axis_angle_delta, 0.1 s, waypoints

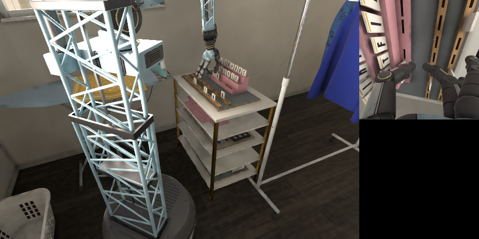R 805 -147 122, 13 -10 -99, -72 67 -16, 15, tips 0 -20 175, 30 114 165, 0 18 178, -30 117 164. Base. Camera -605 -570 709, 73 37 -57, 43 -90 -4

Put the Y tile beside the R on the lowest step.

position: -3.6 0.0 0.0; rotation: 0.61 0.79 0.00 3.4; gripper: 1.6; thumb: 0.0 0.0 0.0; index: 0.0 1.0 -0.7; middle: 0.0 0.0 0.0; ring: 0.0 0.7 -0.6
base: 0.0 0.0 0.0
